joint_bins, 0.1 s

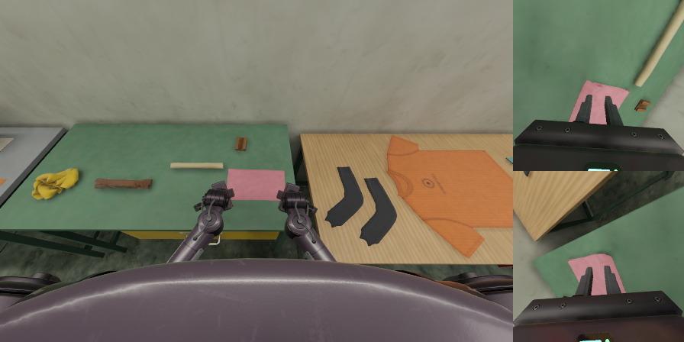R joints -13 9 -28 105 30 -58 -70, 459 -128 951, 53 -3 -85, -79 33 -51, 21. L joints -11 12 -29 104 25 -59 -64, 468 135 950, 53 3 -84, 79 32 51, 23. Torso joints 944. Base. Head 0 56. Camera 125 0 1642, 56 0 -83, 0 -100 0

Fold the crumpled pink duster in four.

129 122 130 125 132 127 134 57 128 121 132 125 130 128 135 53 128 128 128 128 128 128
